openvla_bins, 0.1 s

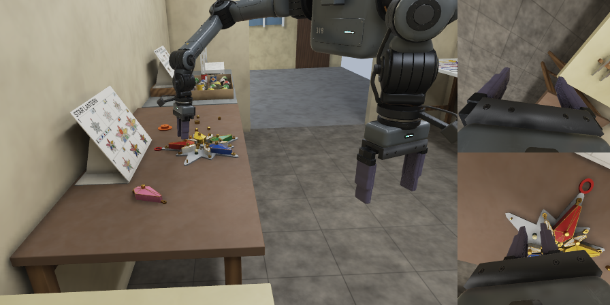R -183 -71 1327, -6 94 34, -51 -32 80, 29. L 282 63 594, 3 92 39, -93 17 -32, 94. Base. Camera 545, -4 -92 -39

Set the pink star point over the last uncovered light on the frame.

122 136 110 125 119 128 77 128 128 128 128 128 128 255 128 128 128
